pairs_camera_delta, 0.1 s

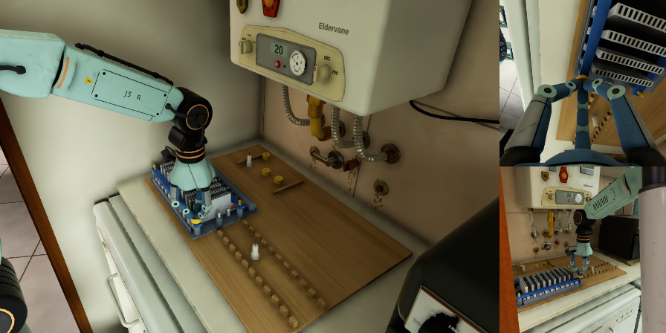R -124 103 778, -2 83 55, 95 -15 27, 4, tips 0 -12 148, 8 5 146, -8 5 146. Base. Camera 580, 1 -85 -53

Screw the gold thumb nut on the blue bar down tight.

position x=+0 y=+4 z=+4 rotation rx=-0.5 ry=+23.3 rz=+15.6 grip=+5 thumb thumb_x=+0 thumb_y=+3 thumb_z=-2 index index_x=+4 index_y=+5 index_z=+2 middle middle_x=-5 middle_y=+0 middle_z=+2 | base forward=+0 left=+0 turn_left=+0.0
